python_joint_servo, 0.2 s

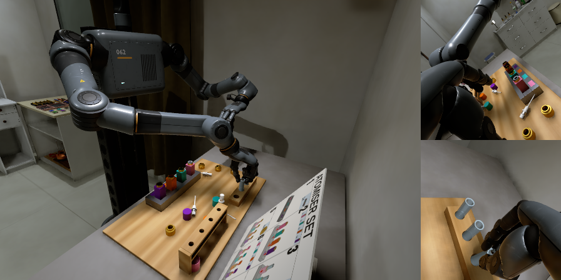R joints 56 25 -69 78 52 -45 16, 626 63 81, 0 0 -100, 65 76 0, 7, tips 16 33 123, 24 54 125, 6 59 125, -13 41 62. L joints 0 47 0 120 98 -77 -56, 447 193 181, 5 -34 -94, -12 93 -35, 96, tips 17 13 122, 29 -106 123, 6 -107 125, -18 -107 121. Torso joints 705. Camera 925 -482 493, -58 70 -40, 76 65 4
right.servo_j([0.969, 0.443, -1.198, 1.362, 0.900, -0.783, 0.283])
right.gripper.move(0.007)
right.move_thumb(0.016, 0.033, 0.123)
right.move_index(0.024, 0.054, 0.125)
right.move_middle(0.006, 0.059, 0.125)
right.move_ring(-0.013, 0.041, 0.062)
left.servo_j([0.004, 0.813, -0.003, 2.098, 1.719, -1.350, -0.980])
left.gripper.move(0.096)
left.move_thumb(0.017, 0.013, 0.122)
left.move_index(0.029, -0.106, 0.123)
left.move_middle(0.006, -0.107, 0.125)
left.move_ring(-0.018, -0.107, 0.121)
torso.move(0.705)

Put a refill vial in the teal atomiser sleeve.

right.servo_j([0.970, 0.447, -1.196, 1.367, 0.903, -0.787, 0.282])
right.gripper.move(0.000)
right.move_thumb(0.020, 0.061, 0.112)
right.move_index(0.023, 0.039, 0.119)
right.move_middle(0.006, 0.045, 0.117)
right.move_ring(-0.013, 0.041, 0.059)
